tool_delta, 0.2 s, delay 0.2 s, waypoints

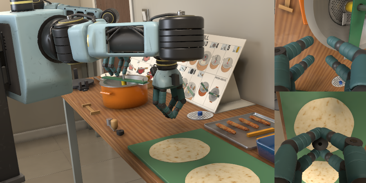R 65 365 1114, -1 100 0, 89 1 46, 0, tips 19 -2 130, 19 5 131, -19 3 130, -19 -3 130. L -106 326 1574, 4 100 4, 74 -6 67, 20, tips 19 18 131, 19 -18 131, -19 -18 131, -19 17 131. Base. Camera 490, -2 25 97, 100 8 0

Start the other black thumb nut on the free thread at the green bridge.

R490506499500500500501t499506497i500488494m500491495r500509495 L409422512501499502503t500502501i500498501m500498501r500502501
